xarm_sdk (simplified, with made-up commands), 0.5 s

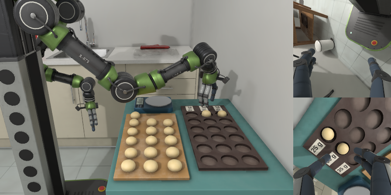R 715 -88 932, 1 0 -100, -68 -73 0, 57, tips 0 -38 145, 12 37 146, -12 37 147. L 147 129 713, 16 -63 -76, -19 74 -65, 126, tips 0 75 145, 12 -74 147, -12 -74 147. Base. Camera 383 -1051 1351, 5 93 -38, 100 -6 -2
right.set_servo_cartesian([714.7, -88.4, 931.5, -179.8, -0.4, -43.2])
right.set_gripper_position(386)
right.move_thumb(0.0, -37.7, 145.0)
right.move_index(11.5, 36.7, 146.4)
right.move_middle(-11.5, 36.8, 146.7)
left.set_servo_cartesian([147.5, 129.3, 712.6, -139.5, -0.1, -165.5])
left.set_gripper_position(850)
left.move_thumb(0.0, 75.2, 145.4)
left.move_index(11.5, -74.1, 146.5)
left.move_middle(-11.5, -74.1, 146.5)
base.move(0.0, 0.0, 0.0)

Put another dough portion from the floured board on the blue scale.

right.set_servo_cartesian([613.3, -87.3, 931.2, -180.1, -0.2, -43.2])
right.set_gripper_position(390)
right.move_thumb(0.0, -38.0, 145.0)
right.move_index(11.5, 37.1, 146.4)
right.move_middle(-11.5, 37.6, 146.7)
left.set_servo_cartesian([147.8, 129.4, 712.5, -139.6, -0.1, -165.5])
base.move(0.1, 0.1, 0.0)
